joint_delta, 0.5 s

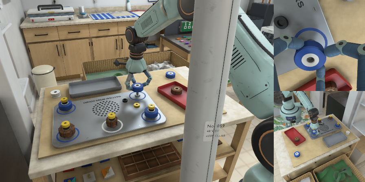R joints -29 39 74 -7 53 69, 530 294 68, 8 2 -100, 80 -60 5, 45, tips 0 -38 136, 16 9 128, -30 20 135. Torso joints 225. Base. Camera -303 317 524, 86 -3 -50, -4 -100 0

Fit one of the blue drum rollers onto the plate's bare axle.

R501508504499487501485t500515494i500500500m511482492
